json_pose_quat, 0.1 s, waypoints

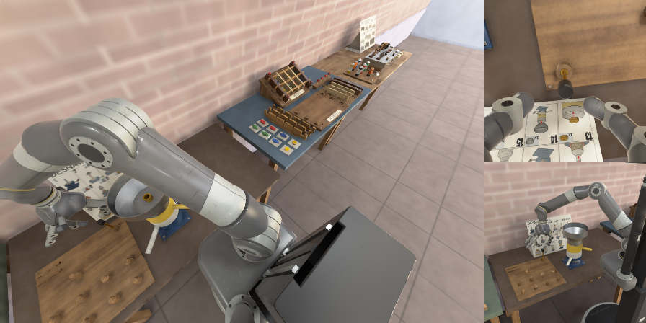R 528 423 156, 0 2 -100, 14 99 2, 54, tips 0 -47 176, 30 124 158, 0 31 178, -30 125 157. Base. Camera -4 109 793, 45 -39 -80, -65 -76 0
{"arm": {"position": [0.528, 0.423, 0.156], "rotation": [0.000, 0.069, 0.998, 0.012], "gripper": 0.054, "thumb": [0.000, -0.047, 0.176], "index": [0.030, 0.124, 0.158], "middle": [0.000, 0.031, 0.178], "ring": [-0.030, 0.125, 0.157]}, "base": [0.000, 0.000, 0.000]}

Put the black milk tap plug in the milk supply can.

{"arm": {"position": [0.528, 0.423, 0.150], "rotation": [0.002, 0.069, 0.998, 0.016], "gripper": 0.039, "thumb": [0.000, -0.032, 0.176], "index": [0.030, 0.125, 0.157], "middle": [0.000, 0.028, 0.178], "ring": [-0.030, 0.124, 0.157]}, "base": [0.000, 0.000, -0.001]}
